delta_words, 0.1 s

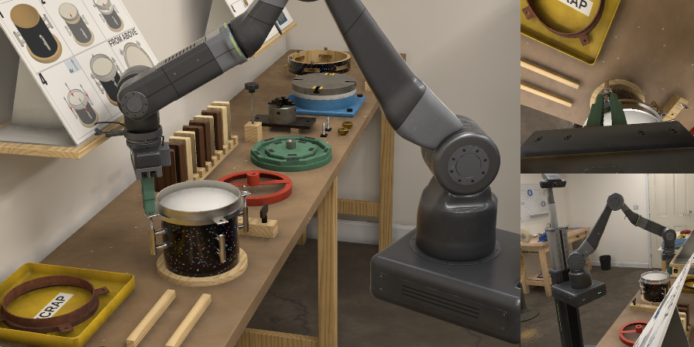R -227 625 1499, 0 100 0, -23 0 97, 10. Base. Camera 1618, -1 36 93, 100 3 0

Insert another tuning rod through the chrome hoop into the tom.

R up 6 B500500500
